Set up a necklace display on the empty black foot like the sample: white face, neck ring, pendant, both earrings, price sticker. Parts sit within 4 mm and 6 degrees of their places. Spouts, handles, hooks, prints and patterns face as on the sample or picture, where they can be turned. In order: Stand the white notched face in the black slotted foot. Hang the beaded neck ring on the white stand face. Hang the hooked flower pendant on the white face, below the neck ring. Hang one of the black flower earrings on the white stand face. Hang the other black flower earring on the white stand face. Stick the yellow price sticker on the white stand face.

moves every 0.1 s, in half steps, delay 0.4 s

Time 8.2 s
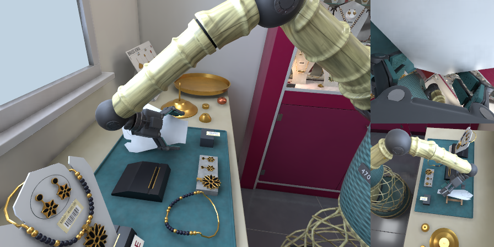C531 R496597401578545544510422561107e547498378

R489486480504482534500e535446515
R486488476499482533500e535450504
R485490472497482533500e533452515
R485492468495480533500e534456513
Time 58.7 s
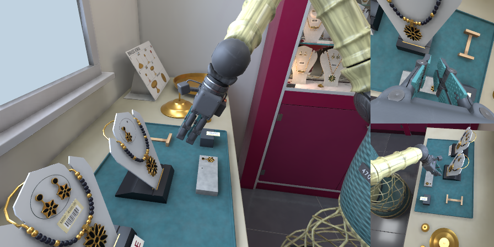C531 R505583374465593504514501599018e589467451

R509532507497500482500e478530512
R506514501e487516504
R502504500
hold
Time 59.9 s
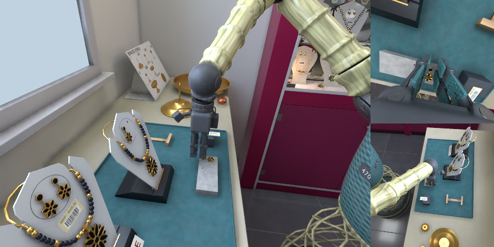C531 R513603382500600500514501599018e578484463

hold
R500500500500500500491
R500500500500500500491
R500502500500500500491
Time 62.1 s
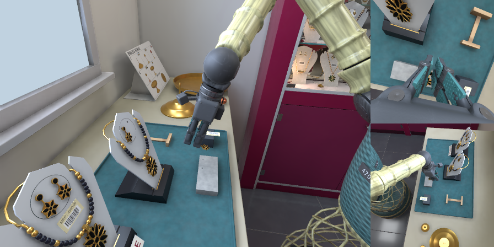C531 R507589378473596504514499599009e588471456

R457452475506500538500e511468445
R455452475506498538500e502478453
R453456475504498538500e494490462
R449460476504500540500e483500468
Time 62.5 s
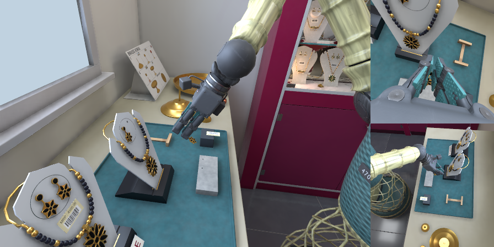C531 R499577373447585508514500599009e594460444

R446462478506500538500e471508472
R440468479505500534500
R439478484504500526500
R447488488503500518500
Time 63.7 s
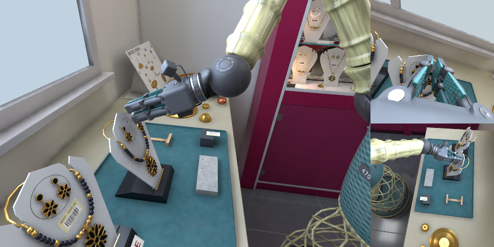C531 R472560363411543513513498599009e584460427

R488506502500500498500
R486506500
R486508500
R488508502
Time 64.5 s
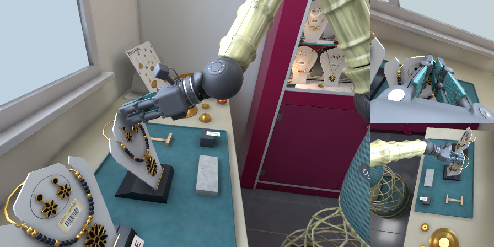C531 R468562363411544512513499599009e582462427

R500500500500500500509
hold
hold
hold
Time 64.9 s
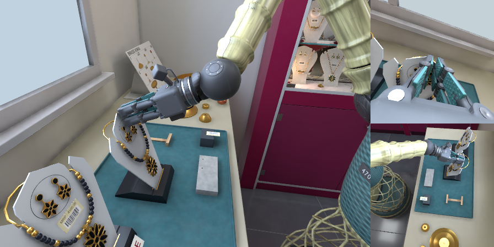C531 R467562363411544512513499599009e581462427

hold
R510496498
R520492497
R536486500499500494500
R552486508497500484500
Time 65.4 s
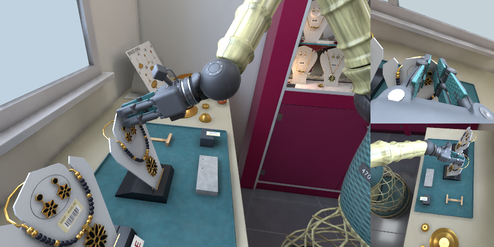C531 R467562363411544512513499599018e581462427

R560492521496500474500
R562504530495500466500
R557514537494500462500
R556520544496500462518
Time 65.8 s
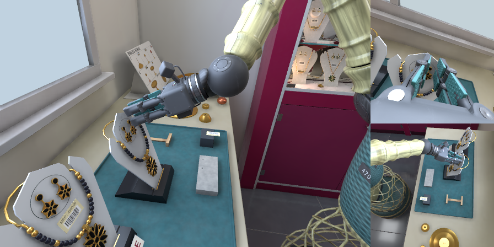C531 R473560363413547512513499599018e584460427

R554524548496500460500
R552526548494502461500e521518567
R550526547494502461500e511530579
R552528548495500458500e503540583
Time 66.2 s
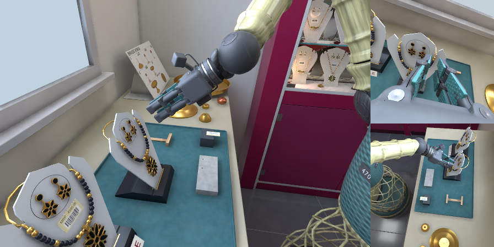C531 R486562370426567510513500599018e596454434

R552528546495500458500
R550532547494500461500
R549534549494500461500
R549532549495500458500e490550564
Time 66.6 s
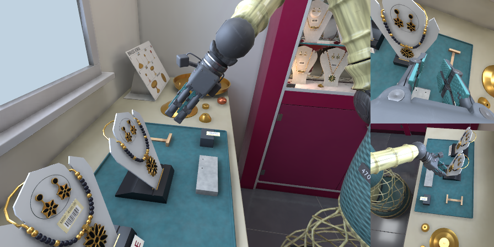C531 R497567381448585507514500599036e601457447

R548534547495500458500e487550557
R548536547496500460500e490546548
R546536547496500460500e489544542
R548536545496500460500e486544537
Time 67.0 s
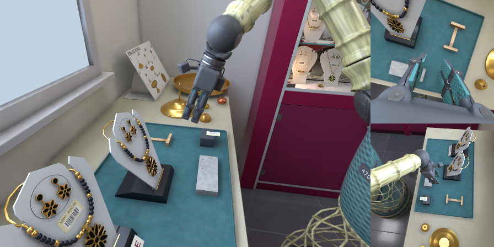C531 R508574391475597503514501599036e602466463

R548540543496500460500e483544533
R545544539496502460500
R542546534496502460500
R539546528496500464500
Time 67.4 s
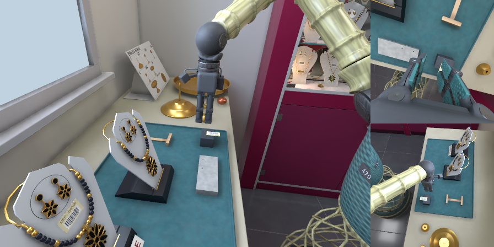C531 R519581401503600499514501599036e600476474

R529534518496500474500
R519522507497500482500
R511512502
hold
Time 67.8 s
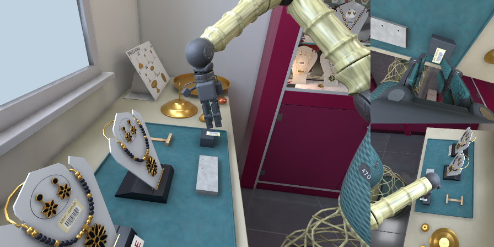C531 R528591409531595495515501599036e596485480

hold
hold
R502504500
R504510499e497508505
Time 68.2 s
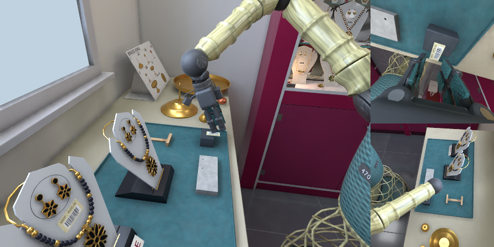C531 R532595411541591493515501599036e593489482

R510516500502500500500e495510505
R512522500
R510520498
R506512499
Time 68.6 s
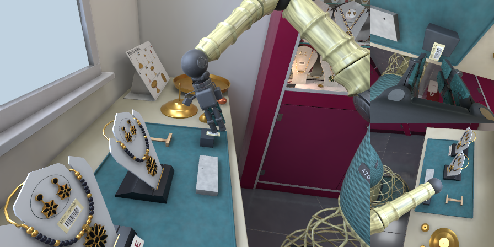C531 R532596411541591494514500599036e593489482

R504504499
hold
hold
R500500498500500500487
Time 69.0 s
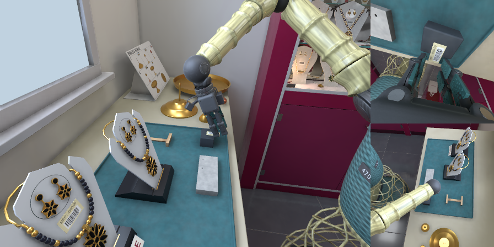C531 R534600411542591494515500599036e592491482

hold
R500500500
hold
hold
hold
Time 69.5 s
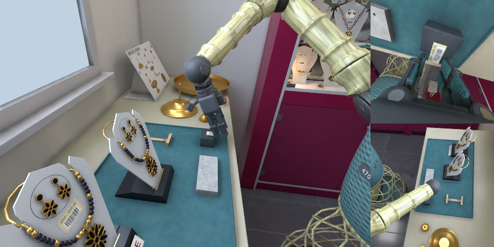C531 R535600411541591494515500599036e592491483

R500492498
R499484496498502502500
R494474489495510507500
R487466482491516510500
R479464471486522514500e532500521
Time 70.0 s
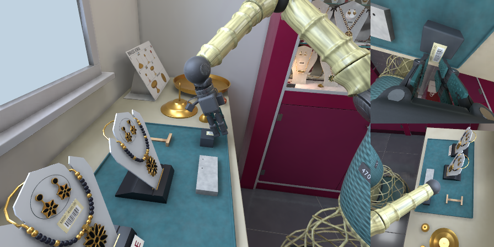C531 R535600411542591494515500599025e592491483

R474468464485526519500e532504523
R471472460483528519500e528502520
R468474455483530521500e525500516
R466478453483530521500
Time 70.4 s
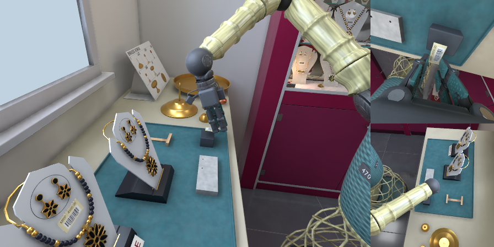C531 R533594408535593486523506597025e596490484

R466482455483530521500
R464482455481530521500
R464482455481528521500
R464484455483528519500e508492499
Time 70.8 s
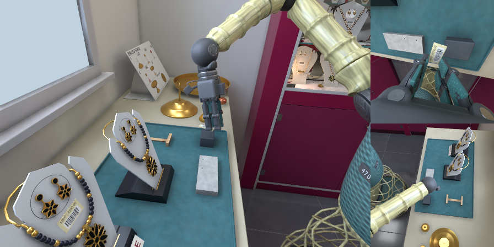C531 R526588399517594470541521589025e601490488

R464486453483530519500e505486491
R462488454483530521500e503478483
R462488456483530521500e501466471
R462486456483530521500
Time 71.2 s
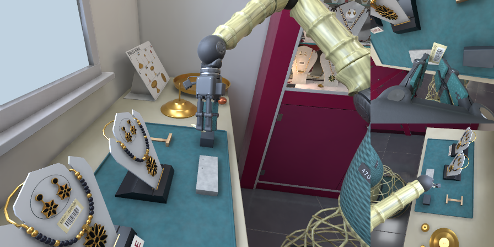C531 R518584389495590456553539575025e605488489

R462488456483528521500
R462488454483528521500
R462490456483530521500
R463492457483528521500
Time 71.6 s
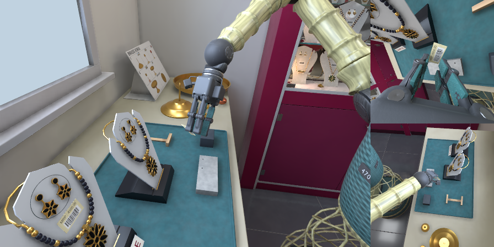C531 R510581380472582450561556556025e605483484

R465492459485526521500
R462494464485528519500e478432343
R459492462485530519500e473450346
R457494462485530521500e469466347
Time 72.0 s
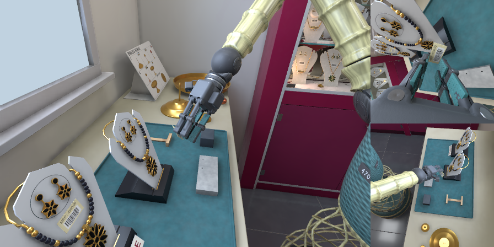C531 R502579370449569448561571535025e603467465

R455498463485530523500e466482352
R452502465487526518500e461498373
R446504466488522516500
R451506474492514511500
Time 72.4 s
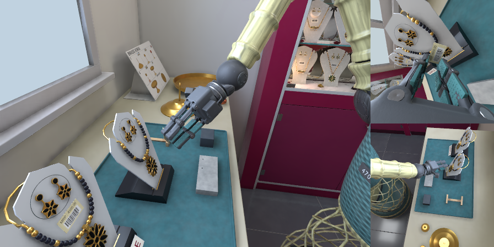C531 R493577362431555453556582514025e598453434

R463508482495508507500
R478506491498504502500
hold
hold
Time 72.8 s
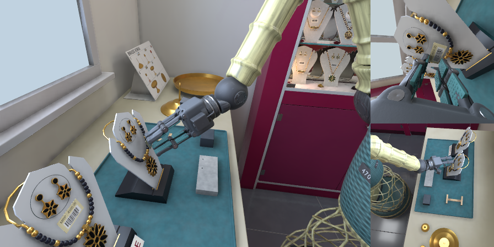C531 R483577354417541462545589497025e590452408

hold
R496502501
R494504501
R492508501500500502500
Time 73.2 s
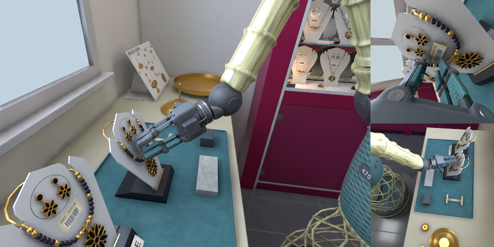C531 R479578352416539463544590494025e586454403

R490508504
R492506501
R494502501
hold
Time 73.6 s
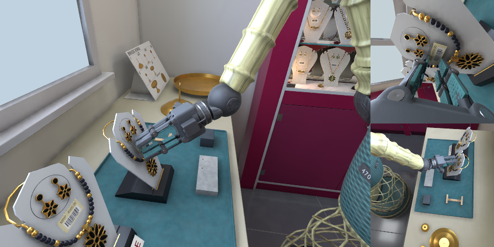C531 R478578353416539463544590494025e585455403

R498500500500502500500
hold
hold
hold
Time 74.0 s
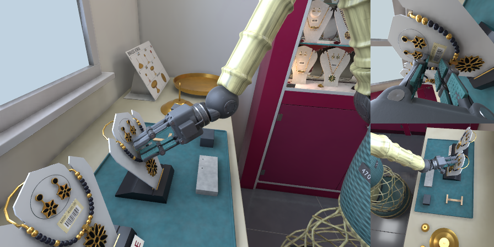C531 R476579353415538463543590494025e583456403

R498500498500500500503
hold
hold
hold
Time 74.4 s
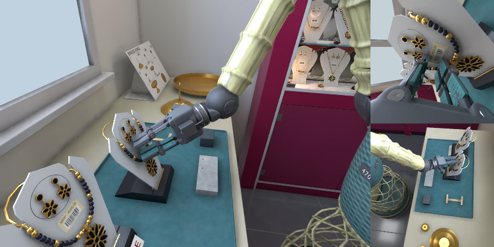C531 R476579353415539464543590494025e583456403

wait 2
R504500499
R506498499
R506498501
R507498503500500500472
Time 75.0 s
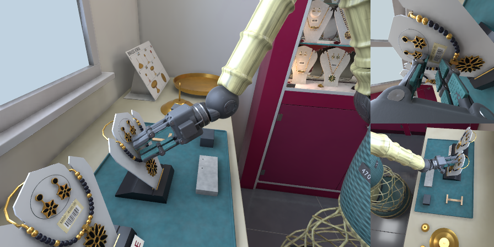C531 R476579353415539464543590494028e584456402

R505500505e501500504
R501504506e497502505
R497504505e494504503
R494504501e494504501
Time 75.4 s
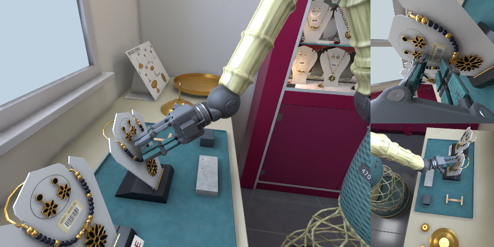C531 R477579353415539464543590494028e584456402

R494502499e494506501
R494502501e494506501
Re496504501
R498500500
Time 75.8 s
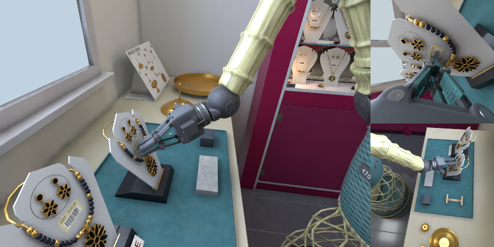C531 R477580354415539464543590494000e584456403

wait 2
R504498499
R514492498
R530480495e530482495
R547466492500500500540e547470492
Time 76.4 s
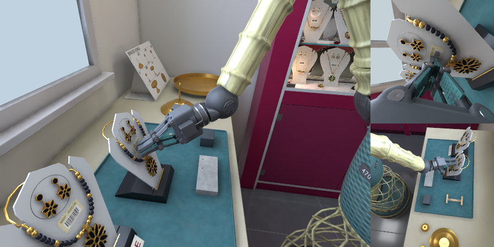C531 R476580354415539464543590494000e583456404

R562452492500498500540e568458493
R567442491500498500540
R567440491500500500540
R563444492500500500540
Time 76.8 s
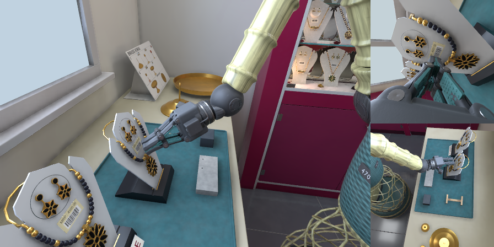C531 R481577354415539464543590494000e586454403

R547458492500500500540
R528472495500500500540
R512488498500500500522
hold
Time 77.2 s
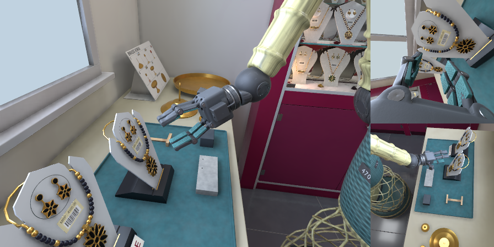C531 R495565352415538464543590494058e603445402

hold
hold
hold
hold
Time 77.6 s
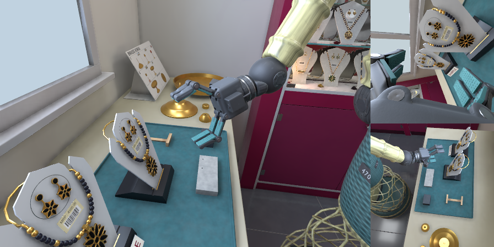C531 R501560351415538464543590494112e613440402

hold
hold
hold
hold
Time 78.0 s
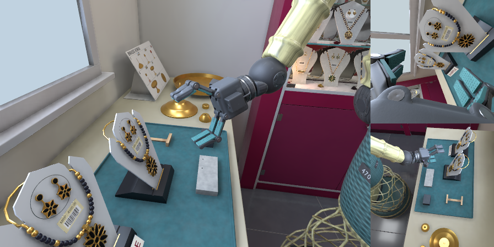C531 R501560351415538464543590494112e613440402

hold
hold
hold
hold
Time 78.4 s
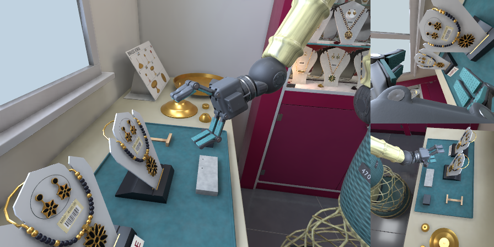C531 R501560351415538464543590494112e613440402

done
